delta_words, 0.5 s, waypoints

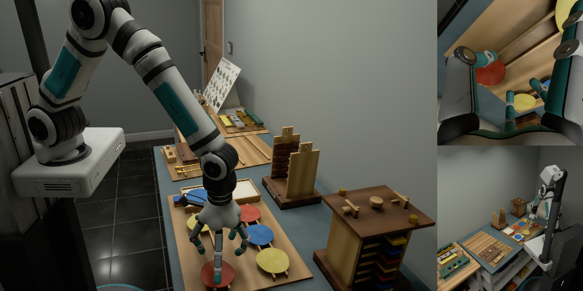R -1 582 602, 0 100 1, 97 0 25, 79, tips 0 -47 146, 111 -36 131, 28 38 147, -28 38 146, -111 -36 131. Base. Camera 647, 0 44 90, 100 1 0

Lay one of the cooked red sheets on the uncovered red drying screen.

R left 8 down 3 near 53 tipaway 0 open 1t500500500i503499497m500500500r500500500l498499498 B500500500
